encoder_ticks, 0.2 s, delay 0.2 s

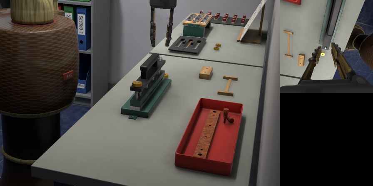R joints -15 6 35 99 -1 39 -103, 516 132 177, 1 -1 -100, -87 -50 0, 37. Torso joints 257. Base. Camera 1203 -1258 574, -45 82 -36, 87 49 5
1872,2120,2449,3176,2035,2491,872,37,257,0,0,2048

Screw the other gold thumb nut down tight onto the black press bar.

1756,2144,2448,3155,2048,2488,422,36,257,0,0,2048
